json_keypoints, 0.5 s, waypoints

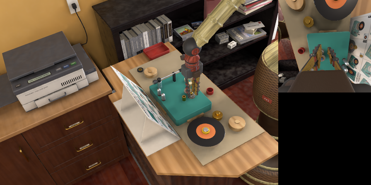R 578 -190 143, 1 0 -100, 99 -15 1, 24. Camera 1277 581 1207, -33 -63 -71, -81 57 -13
{"arm": {"points": [576.9, -190.6, 263.3, 556.8, -186.8, 143.0, 599.8, -193.5, 143.5]}}

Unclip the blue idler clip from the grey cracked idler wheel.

{"arm": {"points": [550.0, -250.7, 257.5, 529.8, -252.4, 137.2, 573.1, -248.1, 137.8]}}
